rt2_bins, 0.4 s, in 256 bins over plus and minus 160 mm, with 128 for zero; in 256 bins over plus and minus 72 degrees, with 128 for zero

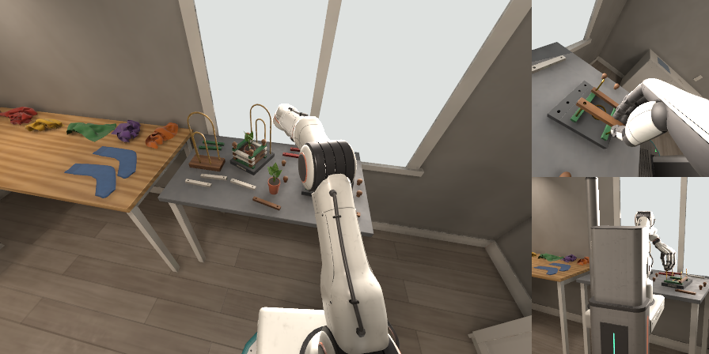R 738 -22 137, -2 -2 -100, -20 -98 2, 12, tips 21 49 177, 31 82 179, 6 82 179, -18 75 172, -39 78 155. Base. Camera 24 160 791, 71 3 -70, 4 -100 0

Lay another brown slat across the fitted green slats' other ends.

0 127 128 95 127 126 128 254 128 128 128 128 128 128 128 128 128 128 128 128 128 128 128 128 128 128
